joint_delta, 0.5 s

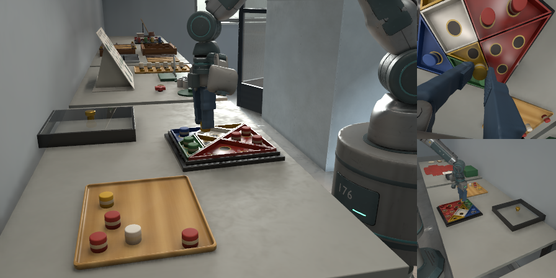R joints 34 26 110 7 46 -39, 452 -255 87, 1 9 -100, 0 100 9, 26. Torso joints 106. Base. Camera 854 653 394, -38 -86 -33, -91 41 0

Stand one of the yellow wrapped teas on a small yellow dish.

R660475545480493354494 B500500500
